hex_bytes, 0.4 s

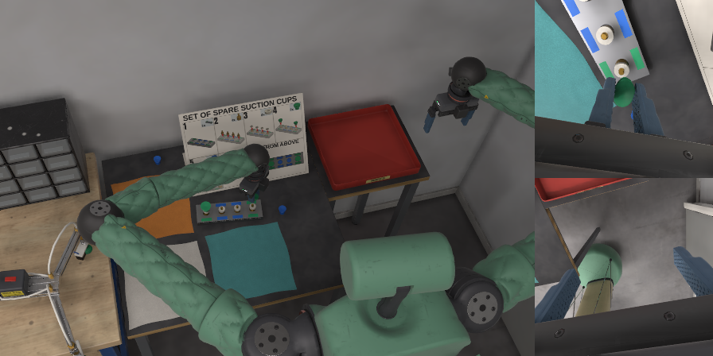R 570 1332 1117, 0 100 0, 96 0 26, 110. L 16 1653 1062, 0 100 0, 49 0 87, 21. Base. Camera 2602, 3 82 57, 100 -4 0

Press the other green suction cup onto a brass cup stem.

80080080080080080000081B7D980A800800800FFF800800800
